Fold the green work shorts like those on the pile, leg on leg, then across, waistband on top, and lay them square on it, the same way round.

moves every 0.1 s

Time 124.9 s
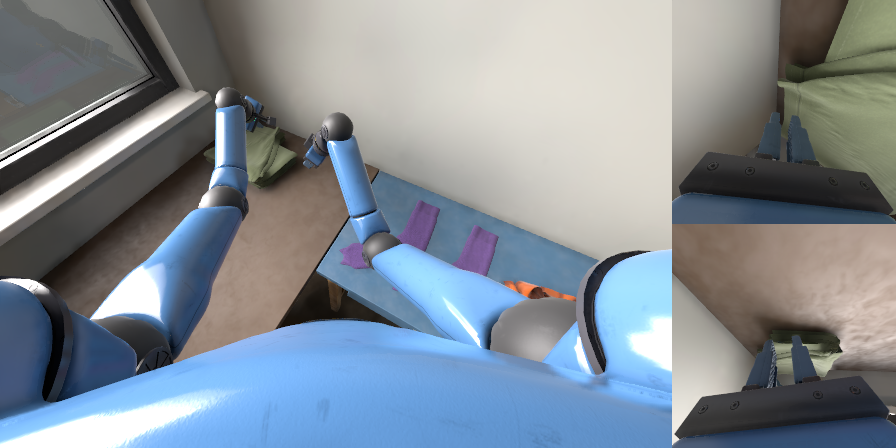C560 R481636391460583538452516414024e532626305 L432635441503574567451560436015e439604323

R509508504498500501500 L512512504500499501500
R507506503499500501500 L509508502
L505504501
R501500500
hold
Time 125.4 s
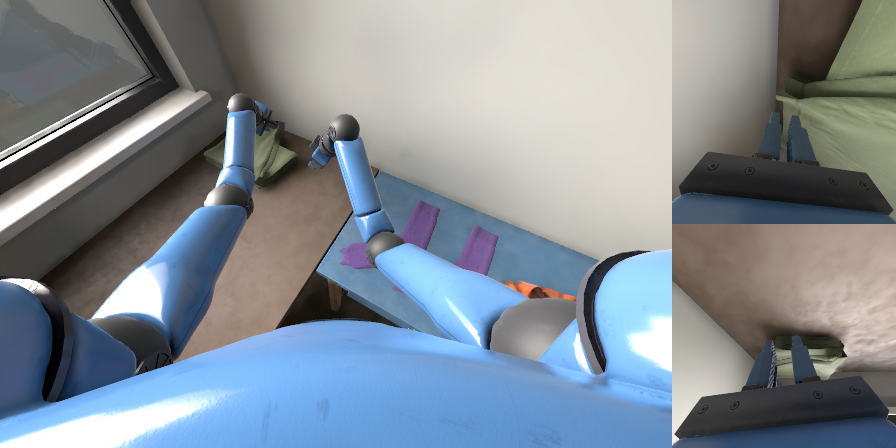C560 R484639393459584536451514414024e534626305 L436639442502574567452559436015e442603324

hold
L500498500
R500499500e499502502 Le500502501
Re498506504 Le500507502
Re498509505 Le500510502
Re498510506 Le500511502
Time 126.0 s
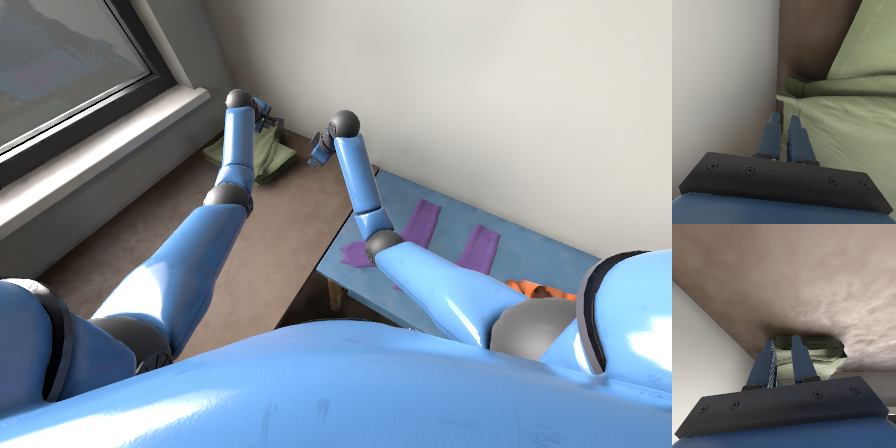C560 R484635393459584537451514414024e533625307 L436635442502574567452559436015e442602324

Re498509506 Le500511502
R500500499e498508504 L500500499e500509502
Re499505503 Le500506501
hold
R500499500
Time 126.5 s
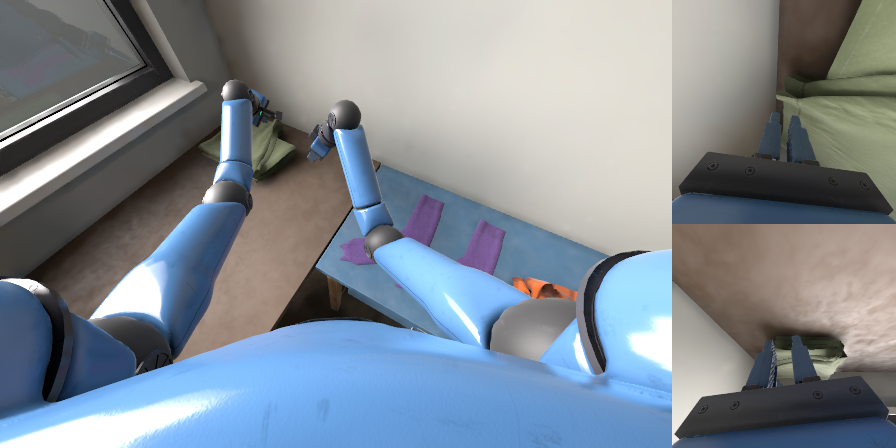C560 R484630393459584537451514414024e532623308 L436630442502574567452559436015e442601324

hold
hold
L498501503500499501500
L497503506501498501500
L497504508501498501500
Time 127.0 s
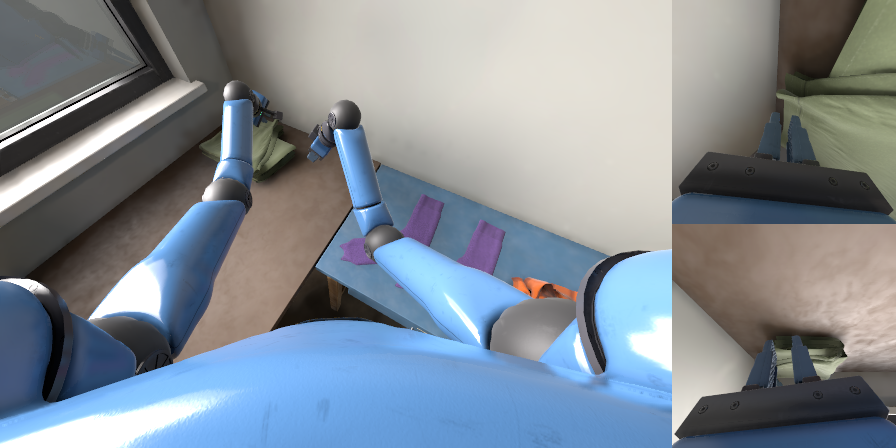C560 R484630393459584537451514414024e532623308 L435631444500574568452559435015e442600325

L497505508501498502500
L497507508502498501500
L499509507
L501509506500499501500
L503509504
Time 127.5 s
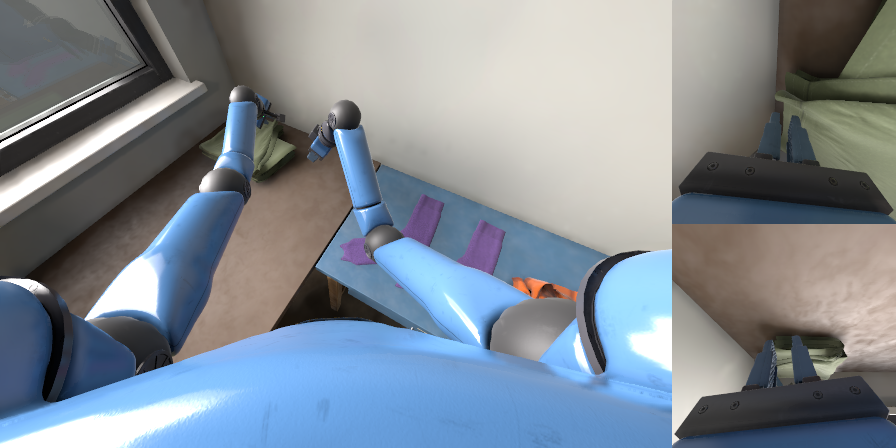C560 R484630393459584537451514414024e532623308 L435636448497573569453559435015e442595328

L504508502
L503508501
L502504501
hold
hold
hold
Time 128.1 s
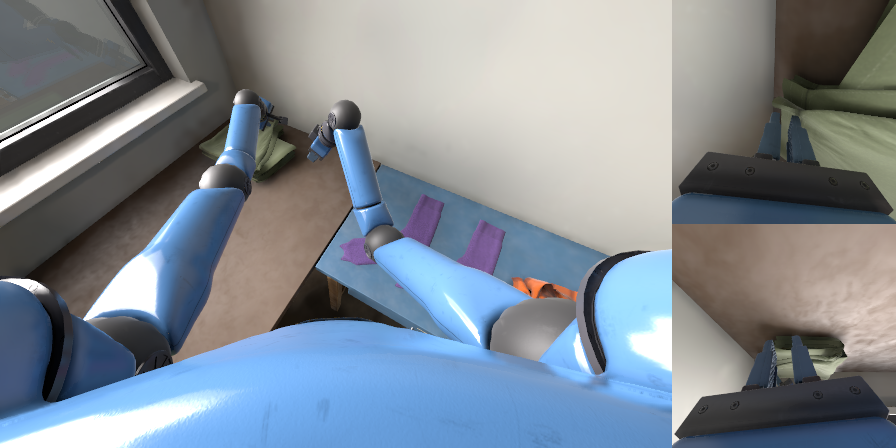C560 R484630393459584537451514414024e532623308 L436638449496573569453559435015e443592329

L500500499
L501501499501500500500
L502502499
L502502499
L502502499500500499500
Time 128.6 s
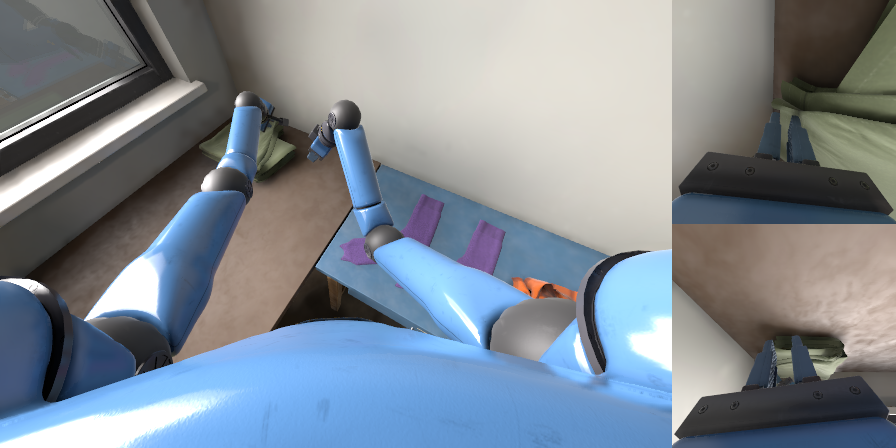C560 R484630393459584537451514414024e532623308 L437639449497572569453560435015e443594328

L502503499
L502503499
L502503499501500500500
L502503499
L502504499
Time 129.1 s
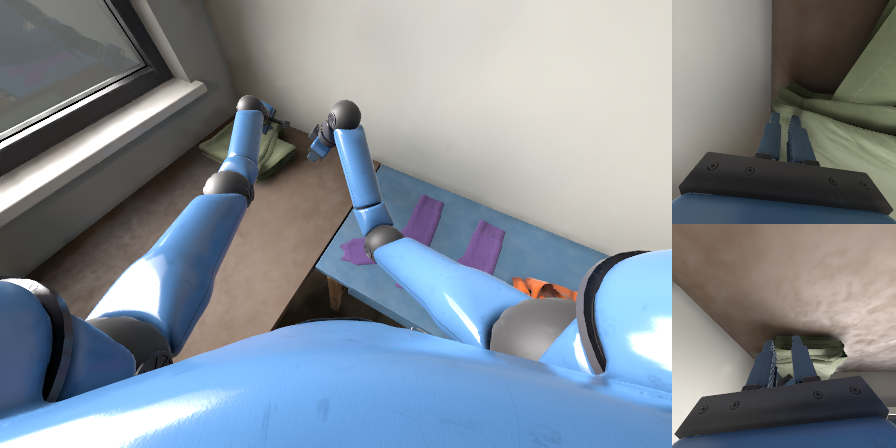C560 R484630393459584537451514414024e532623308 L438641448497571570453561436015e444596327

L501503499
L501504499
L501504499
L502505499
L502507499
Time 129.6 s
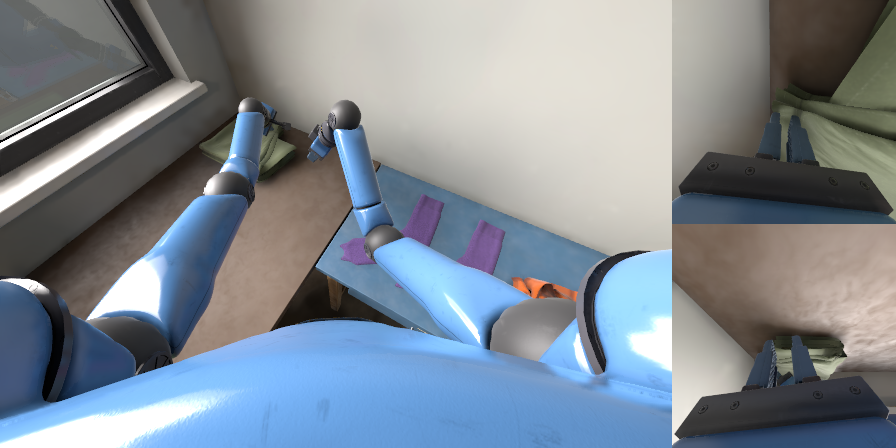C560 R484630393459584537451514414024e532624309 L438642448497571570453561436014e444597327

L500500500500500500500
L500500499499500500500
hold
L501501500
hold
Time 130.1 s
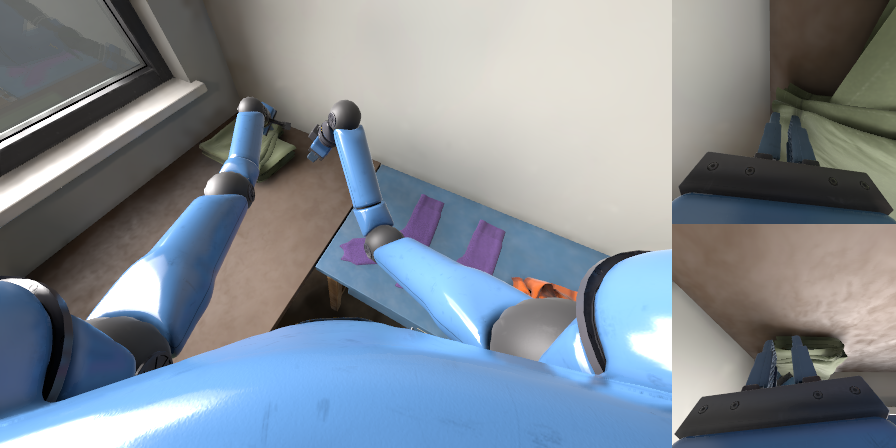C560 R484630393459584537451514414024e532623308 L438642448497571570453561436014e444597327

hold
L501501499
L502501498
L503501498
L504501498
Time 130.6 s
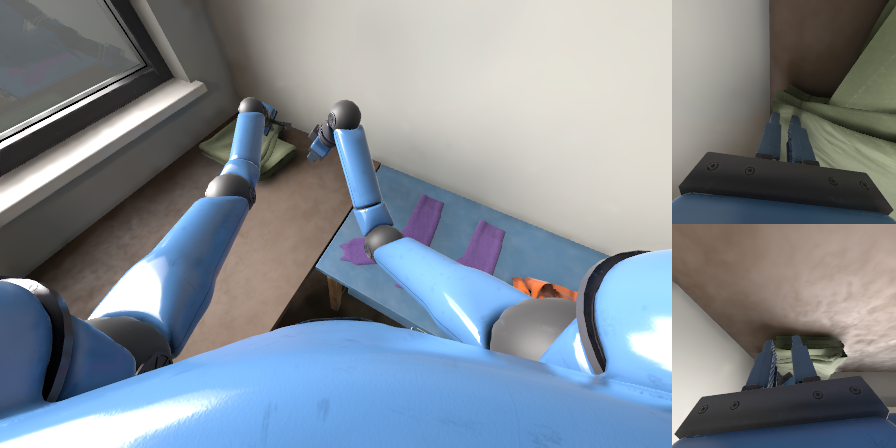C560 R484630393459584537451514414024e532623308 L439642448497571570453561436014e444598327

L504501498
L504500498
L504501498
L504501497
L503500497
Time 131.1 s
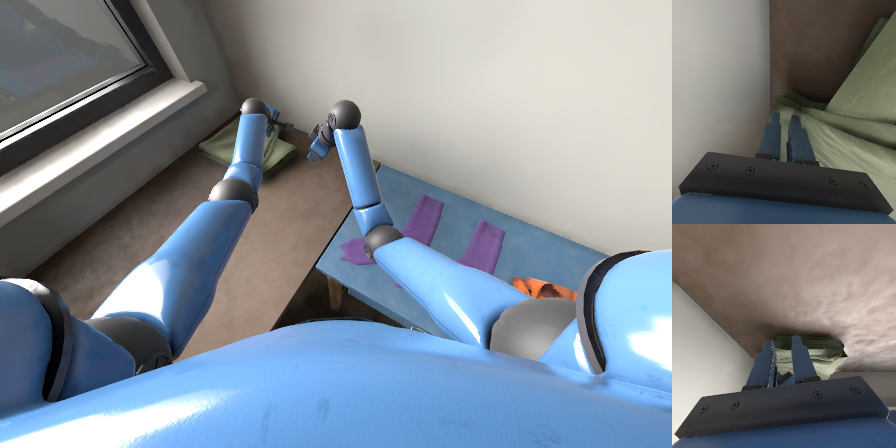C560 R484630393459584537451514414024e532623308 L441642446497571570453561436014e445600325

L502500499
hold
hold
L501495499
L501490499499501500500
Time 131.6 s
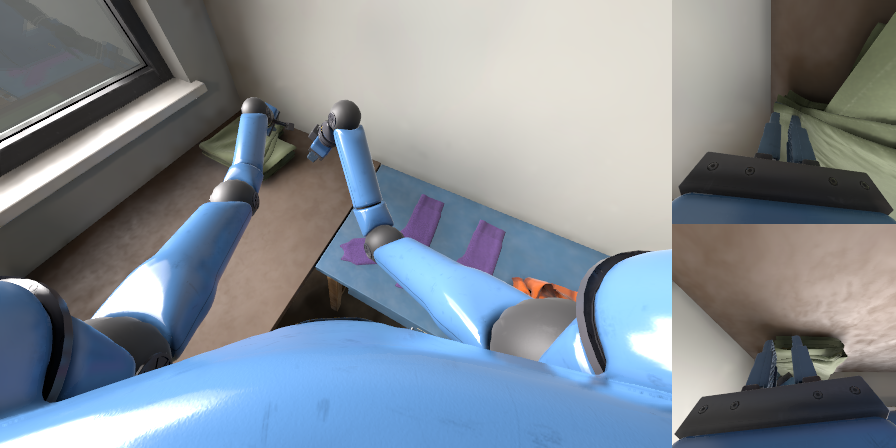C560 R484630393459584537451514414024e532623308 L441641446497572570453560436015e446601325

L500487499
L499484498
L498483496499500499500
L498482495
L497482494499500500500
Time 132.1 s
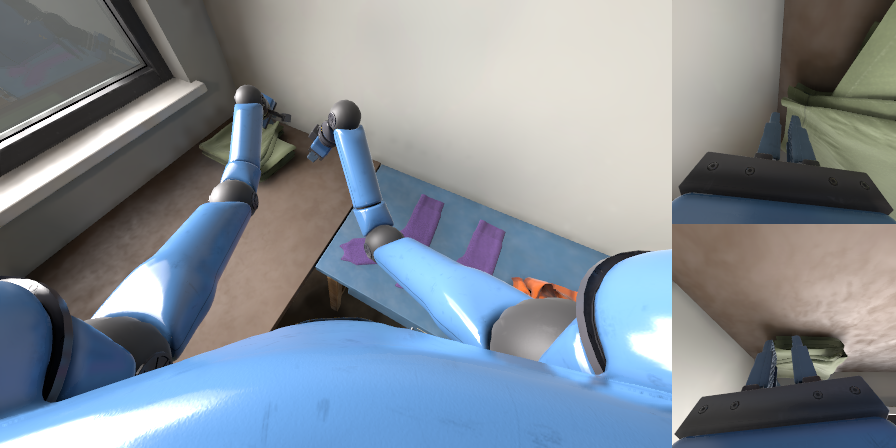C560 R484630393459584537451514414024e532623308 L441632444498573569453560435015e445601325

L496484492498500500500
L496485491
L496487491499500500500
L496489492
L496491493499500500500
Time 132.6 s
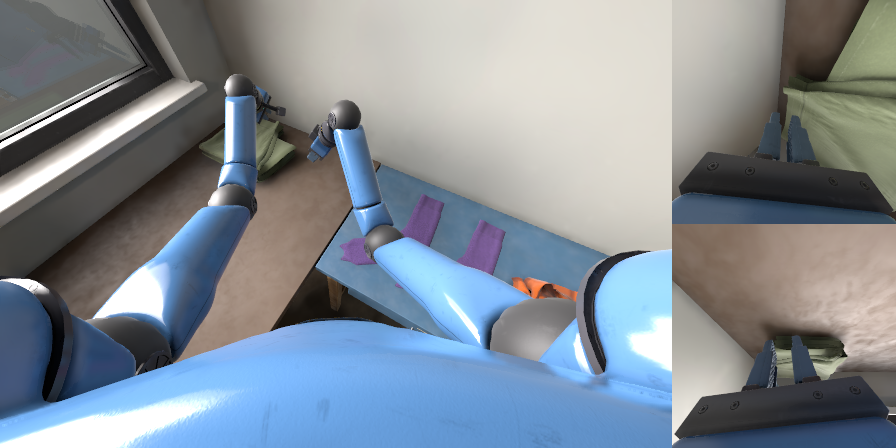C560 R484630393459584537451514414024e532623308 L438625440498574567453558434015e444603324

L498495496
hold
hold
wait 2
R500497500 L500497499
R500493500e500494500 L500493499e500494500
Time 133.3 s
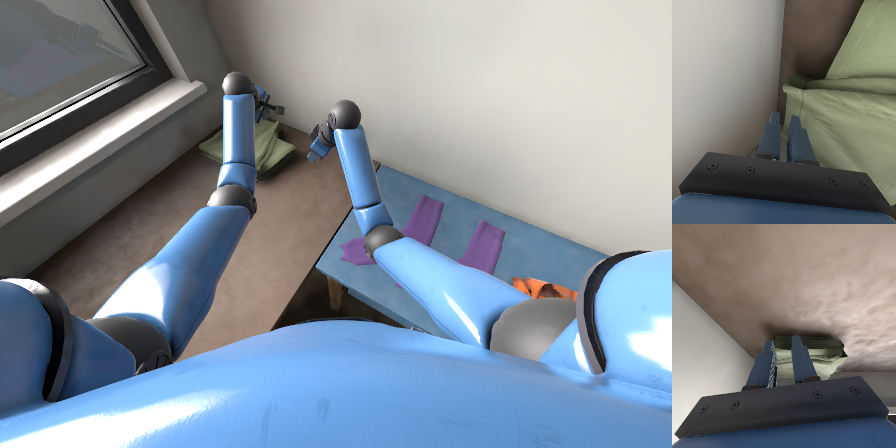C560 R484630393459584537451514414024e532623309 L438624439498575567453558433015e444603323

R500489499e500488499 L500489500e500488500
R500485499e500484499 L500485500e500484500
R500481499e500482500 L500481499e500482500
R500477500e500479501 L500477499e500480500
R500474500e499477502 L500474500e500478501
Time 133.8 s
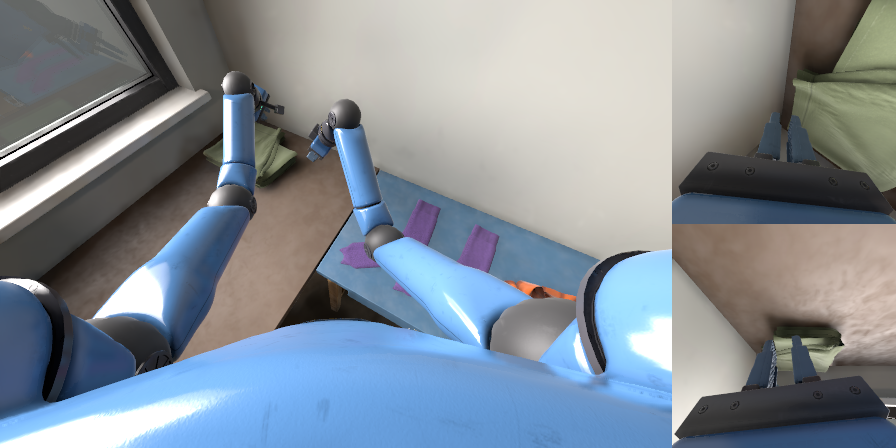C560 R484629393459584537451514414024e532623309 L438623439498575567453558433015e444603324

R500475500e499478502 L500475500e500478501
R500479500e500480500 L500478500e500480500
R500482499e500482499 L500482500e500481499
R500482499e500481499 L500481500e500481500
R500480500e500480500 L500480499e500481500
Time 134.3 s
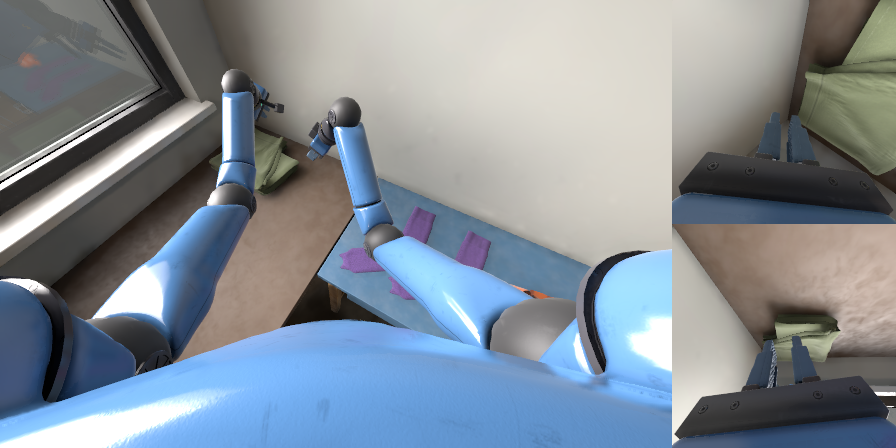C560 R484628393459584537451514414024e532623309 L438623439498575567453558433015e444603324

R500480500e500480500 L500480499e500481500
R500479500e500480500 L500480499e500480500
R500480500e500480500 L500480500e500480500
R500481500e500481499 L500481500e500480500
R500480499e500481500 L500480500e500480500
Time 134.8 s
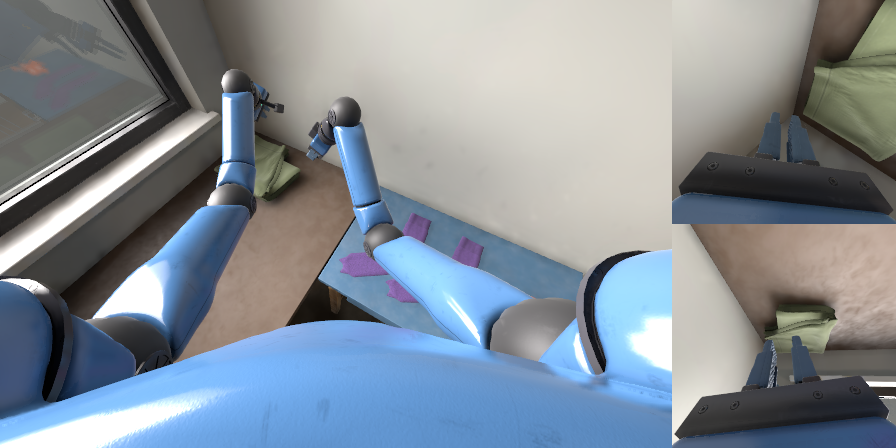C560 R484628393459584537451514414024e532623309 L438623439498575567453558433015e444603324

R500480499e500481500 L500479500e500480500
R500481500e500481500 L500480499e500481500
R500481500e500481500 L500481499e500481499
R501480500e500480500 L500481500e500480500
R501479499e500480500 L500479500e500480500
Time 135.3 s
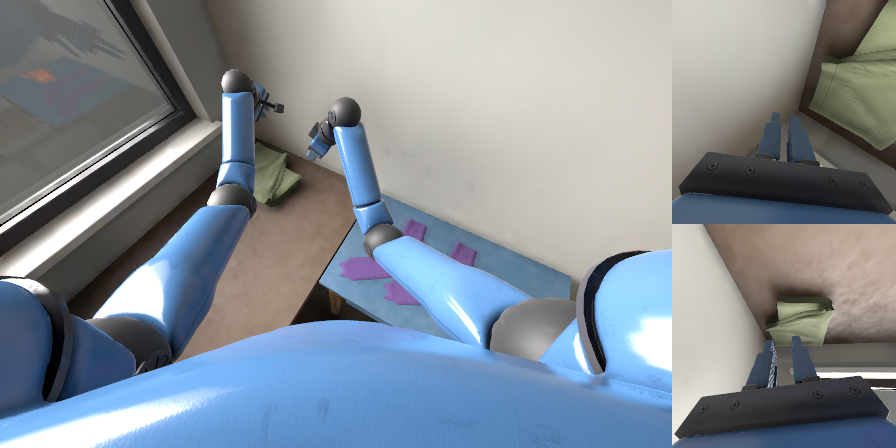C560 R484628393459584537451514414024e532623309 L438623439498575567453558433015e444603324

R500481499e500481499 L500480500e500481500
R500481500e500481500 L500481500e500481500
R500481500e500481500 L500481499e500481500
R500479500e500480500 L500479499e500481500
R500480499e500480500 L500480500e500480500
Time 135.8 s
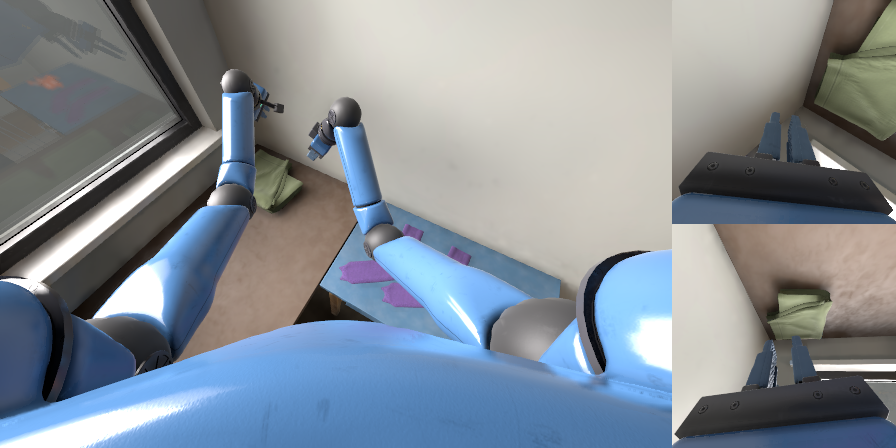C560 R484628393459584537451514414024e532623309 L438622439498575567453558433015e444603324

R500479499e500480500 L501480500e500480500
R500481500e500480500 L501480499e501481500
R500481500e500480500 L500481499e500481500
R500483500e500481499 L500483500e500481499
R500486500e501483498 L500486500e500482499
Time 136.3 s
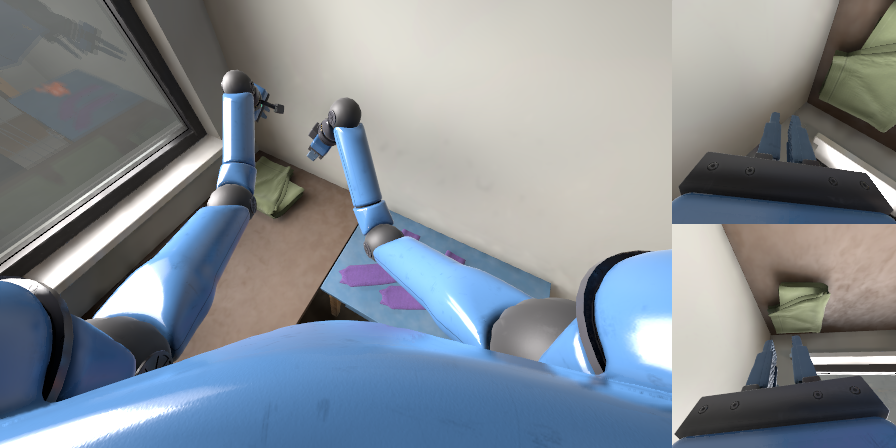C560 R484629393459584537451514414024e532623309 L438623439498575567453558433015e444603324

R500491499e501488498 L500490500e500488499
R500495499
hold
L500499500
hold
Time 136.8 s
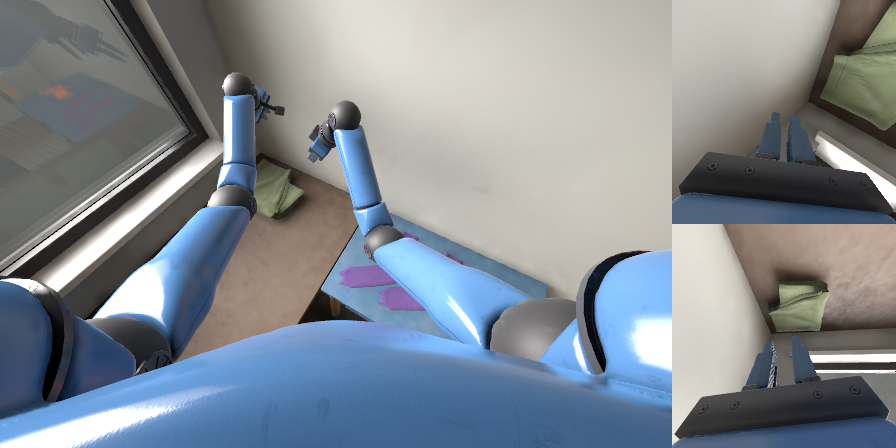C560 R484630393459584537451514414024e532624308 L438624439498575567453558433015e444604323

hold
R501499499500500500540 L499499498500500500540
R502500498500500499540 L496501491499500501540
R503503497500500499540 L492504484498500502540
R503504495499500499540 L489506478498500502540
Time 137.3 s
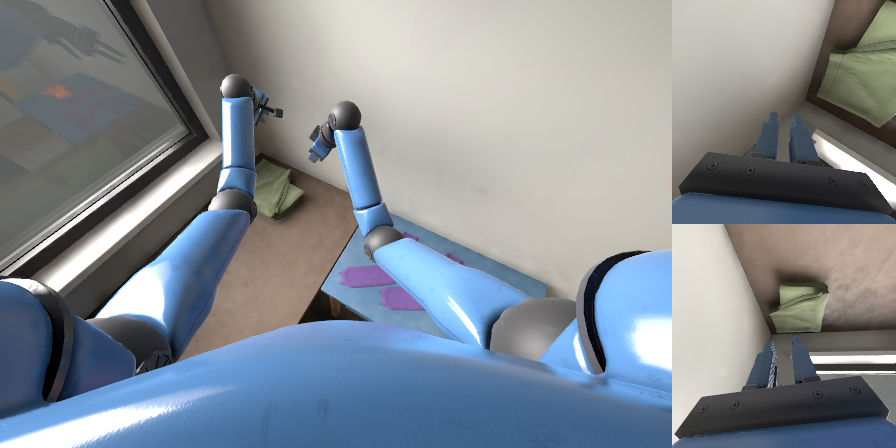C560 R484631392460584536452514414026e533624308 L436625435497576565452556433027e443607321

R504505495499500498540 L487507475498500502540
R504506494499501498540 L486508473497500503540
R505507493499501498539 L485509470496500503538
R505507493499500498500 L484510467496500503500
R505507493499500498500 L483510466496500503500
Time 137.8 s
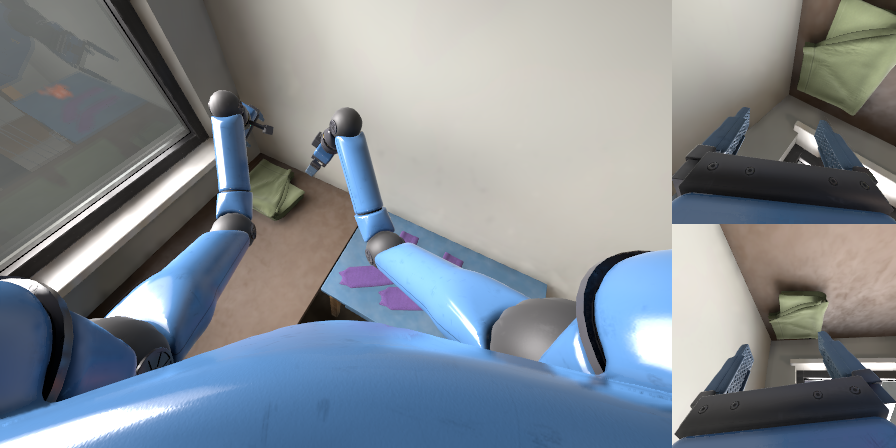C560 R487635389463586535451514414094e533626305 L428630420493579561449550430094e440619312

R506508493499500497500 L482510464496500503500
R506508493499501497500 L480511462495500503500
R506508492499501497500 L479512460495499503500
R506509492499500497500 L479512459495499503500
R506510492499500497500 L479512458495500503500
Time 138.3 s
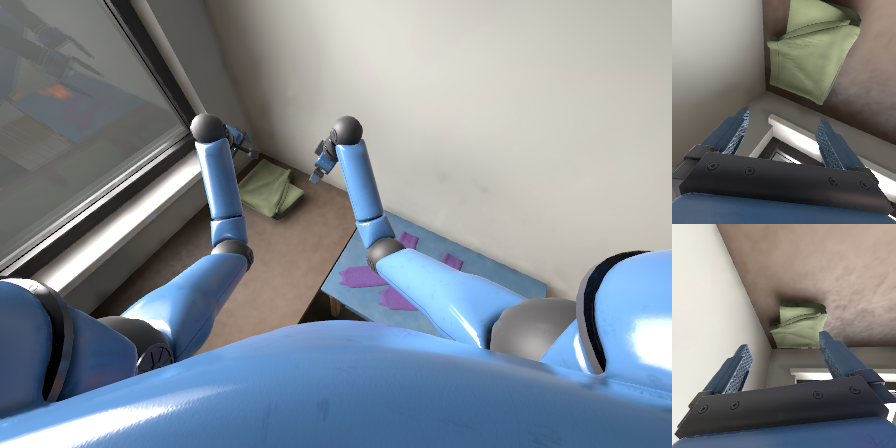C560 R490640385468589534452515414094e534629302 L417636398488583554447541426094e437630300

R506510492499501497500 L479513458494500503500
R506510491499501497500 L478513457494500502500
R505510491498500497500 L478513457495499502500
R505509492498500497500 L478513457495499502500
R506510492499501497500 L478512457494499502500
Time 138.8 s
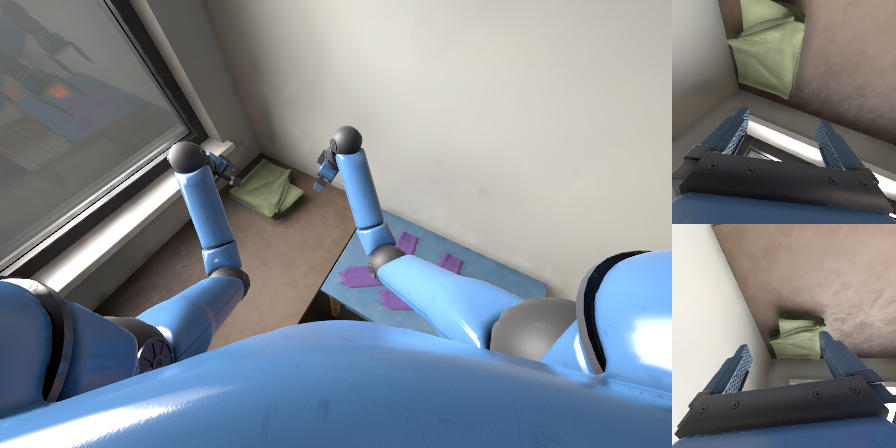C560 R493645381474591531452516414094e535632299 L405644375484587546446532422094e435639285

R506510492499501497500 L479512458494499501500
R505509492499501497500 L479512459494499501500
R505509492499500497500 L480512460494499501500
R505510492499500497500 L481511461494499501500
R504509493499501497500 L481511462495499501500
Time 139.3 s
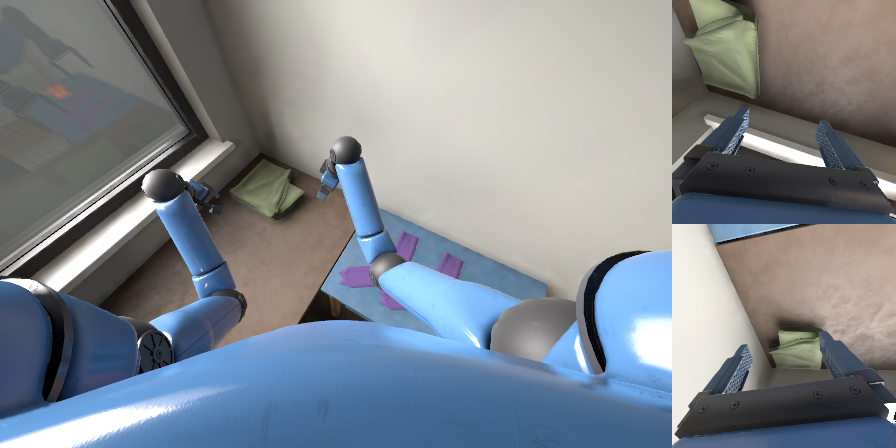C560 R496651376479593530452517414094e536635294 L394650352482591536447522418094e434644273

R504509493498501498500 L482510464495499500500
R503508493498500498500 L484509467495498500500
R503507494499500498500 L485509469495498500500
R503507495500500498500 L486508472496499500500
R503507495499500498500 L487507474496499500500
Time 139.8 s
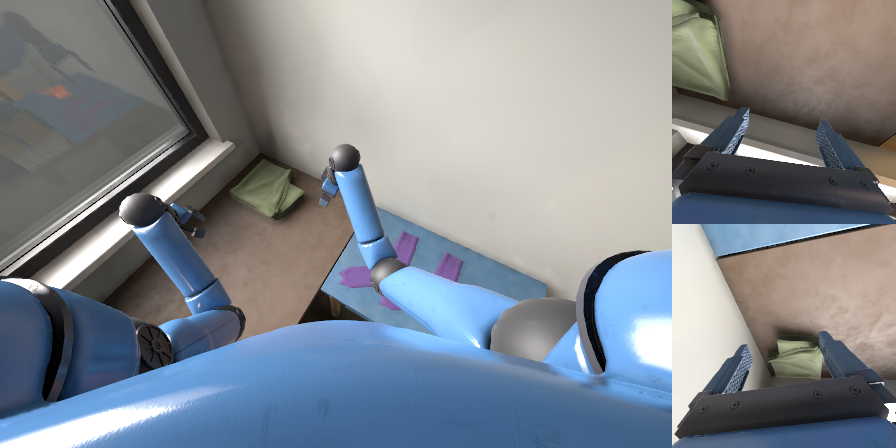C560 R498656373483594528452517414094e537637292 L385655334481594528449515416094e434646264

R502505495499501498500 L489506477497499500500
R502504496 L491505481497499500500
R502502498500500499500 L494502489
R501500500
hold
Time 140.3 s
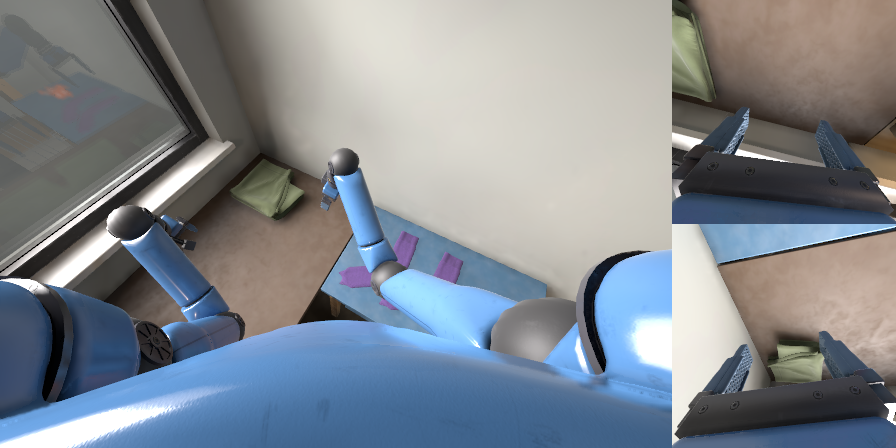C560 R499657372486595528452518414094e537638290 L381657326481595524450512414094e434647261

hold
R500500500
hold
hold
R500500500
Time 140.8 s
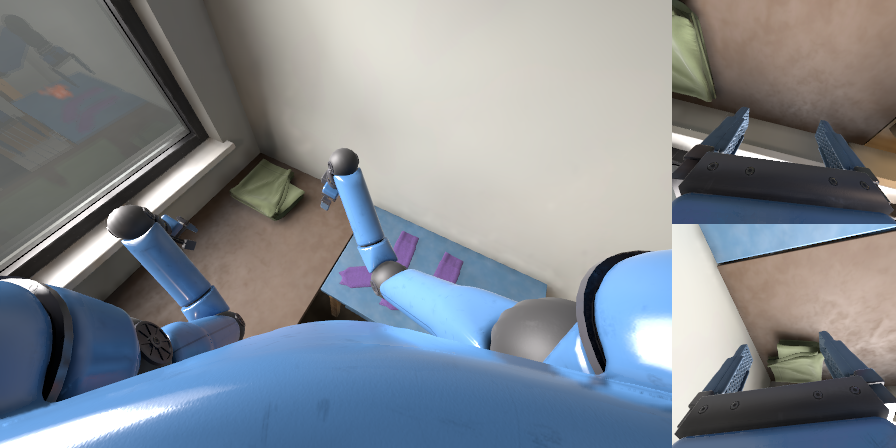C560 R499658372486595528452518414094e537637290 L381657326481595524450512414094e434647261

hold
R500500500
hold
hold
hold
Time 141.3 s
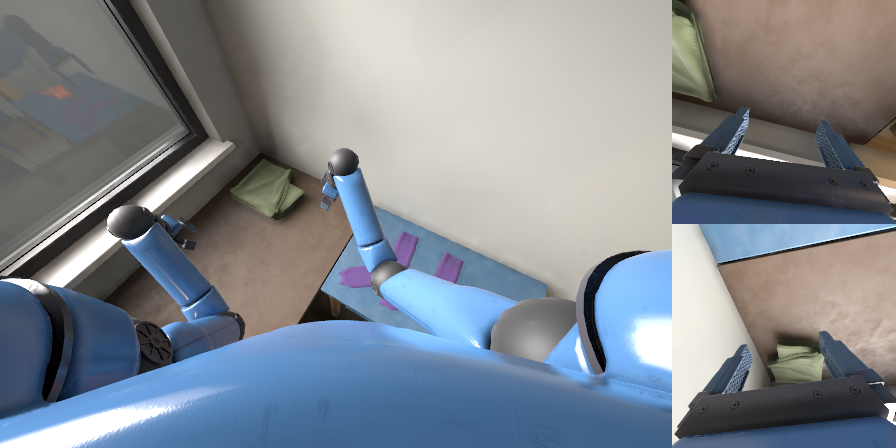C560 R499658372486595528452518414094e537637290 L381657326481595524450512414094e434647261

done
